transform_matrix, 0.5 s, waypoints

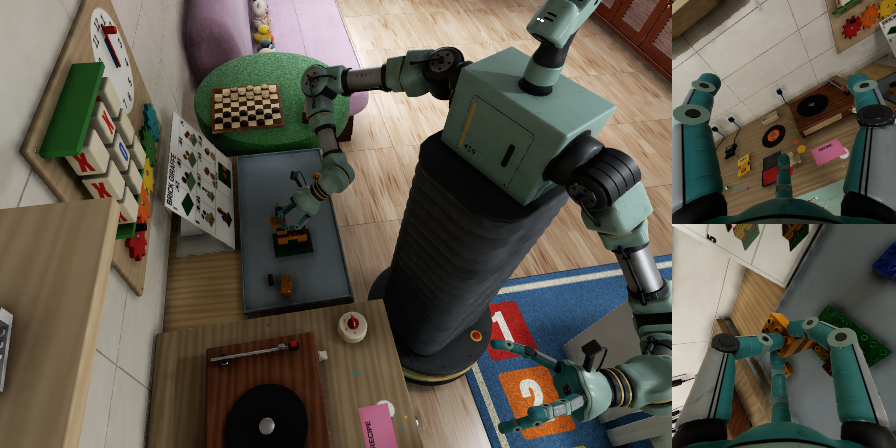R 482 -357 147, 68 -28 -68, -62 28 -74, 17, tips 0 -9 138, 21 1 143, -20 2 143. L 447 380 449, 84 -53 -7, -53 -85 3, 142, tips 0 82 147, 71 -41 147, -71 -41 147. Base. Camera 802 336 1138, -36 -47 -80, -82 57 3
right matrix: -0.395 -0.615 0.682 0.482 -0.918 0.283 -0.277 -0.357 -0.023 -0.736 -0.677 0.147; gripper: 0.017; thumb: 0.000 -0.009 0.138; index: 0.021 0.001 0.143; middle: -0.020 0.002 0.143
left matrix: 0.075 -0.531 0.844 0.447 -0.013 -0.847 -0.531 0.380 0.997 0.029 -0.070 0.449; gripper: 0.142; thumb: 0.000 0.082 0.147; index: 0.071 -0.041 0.147; middle: -0.071 -0.041 0.147
base: 0.000 0.000 0.000

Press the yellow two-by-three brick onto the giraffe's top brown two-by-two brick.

right matrix: -0.395 -0.631 0.668 0.481 -0.918 0.289 -0.270 -0.357 -0.022 -0.720 -0.693 0.145; gripper: 0.003; thumb: 0.000 0.001 0.133; index: -0.012 -0.007 0.122; middle: 0.012 -0.008 0.122
left matrix: 0.076 -0.531 0.844 0.449 -0.015 -0.847 -0.531 0.379 0.997 0.028 -0.073 0.449
